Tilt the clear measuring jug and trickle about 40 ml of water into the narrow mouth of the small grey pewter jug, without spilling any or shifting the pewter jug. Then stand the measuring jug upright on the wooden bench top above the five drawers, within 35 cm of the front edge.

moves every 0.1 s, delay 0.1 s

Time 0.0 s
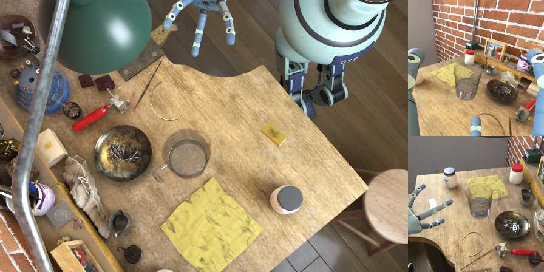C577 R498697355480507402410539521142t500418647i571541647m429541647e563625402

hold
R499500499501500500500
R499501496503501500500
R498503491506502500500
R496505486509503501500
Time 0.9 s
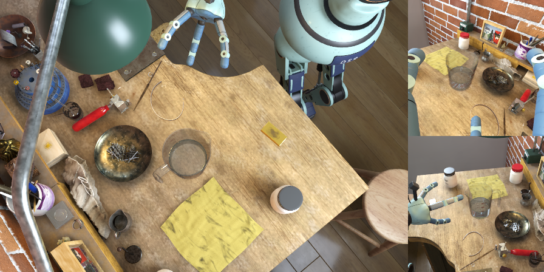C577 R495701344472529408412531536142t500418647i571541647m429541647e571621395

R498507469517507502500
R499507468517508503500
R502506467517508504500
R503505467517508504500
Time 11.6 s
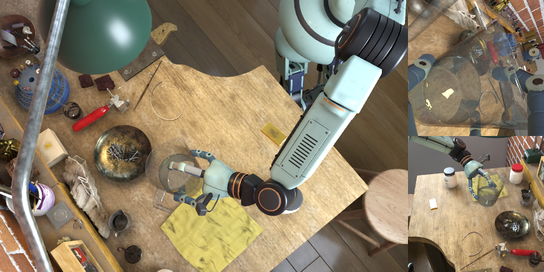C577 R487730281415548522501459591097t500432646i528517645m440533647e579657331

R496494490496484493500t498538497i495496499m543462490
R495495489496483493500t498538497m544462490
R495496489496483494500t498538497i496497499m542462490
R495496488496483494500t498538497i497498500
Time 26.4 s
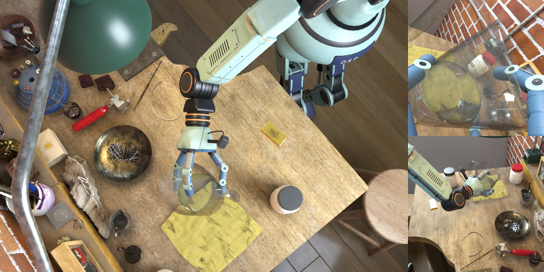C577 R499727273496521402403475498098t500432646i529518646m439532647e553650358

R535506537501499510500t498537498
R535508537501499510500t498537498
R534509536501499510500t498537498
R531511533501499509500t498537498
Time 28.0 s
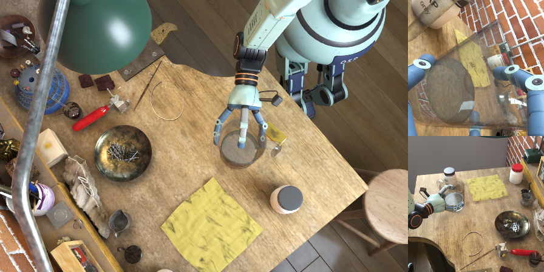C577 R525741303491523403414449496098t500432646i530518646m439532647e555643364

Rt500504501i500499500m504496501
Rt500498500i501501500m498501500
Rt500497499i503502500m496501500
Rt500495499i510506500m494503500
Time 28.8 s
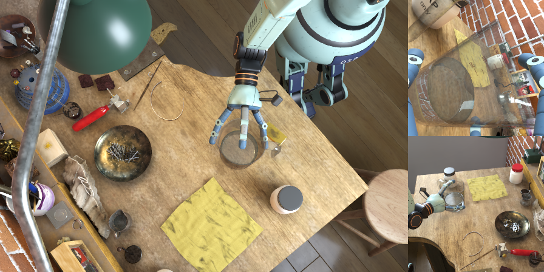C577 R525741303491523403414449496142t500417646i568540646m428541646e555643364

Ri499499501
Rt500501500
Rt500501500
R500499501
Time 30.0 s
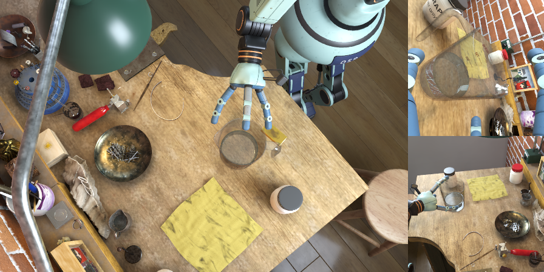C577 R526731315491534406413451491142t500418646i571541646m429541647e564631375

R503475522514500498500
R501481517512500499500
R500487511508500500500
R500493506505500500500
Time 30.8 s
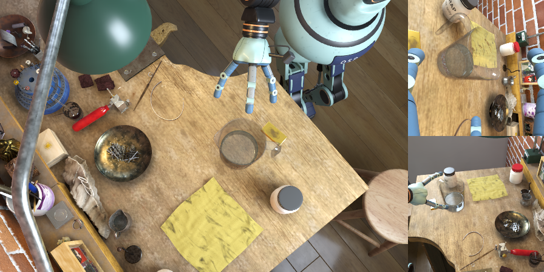C577 R527720325492553416413456481142t500418646i571541646m429541647e586617385

hold
hold
hold
hold
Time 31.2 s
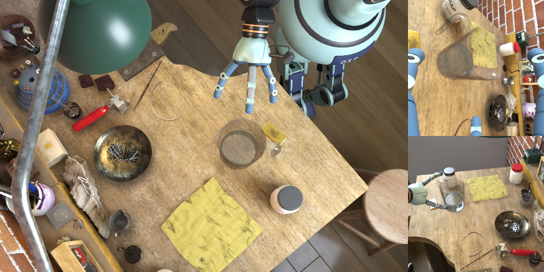C577 R527720325492553416413455481142t500418646i571541646m429541647e586618385

hold
hold
hold
hold
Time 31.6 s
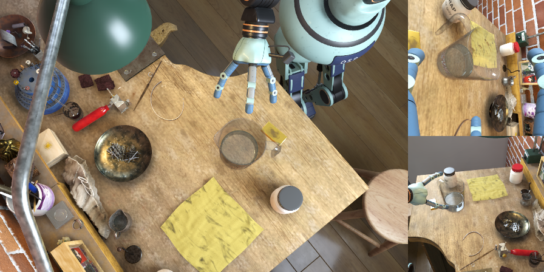C577 R527720325492553416413455481142t500418646i571541646m429541647e586618385

hold
hold
hold
hold
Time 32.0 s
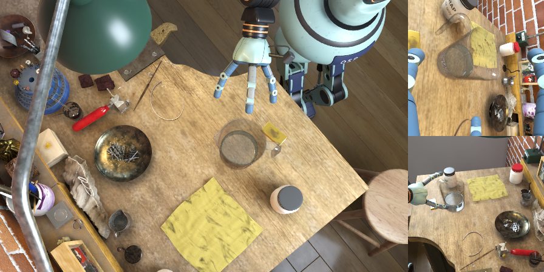C577 R527720325492553416413455481142t500418646i571541646m429541647e586618385

done
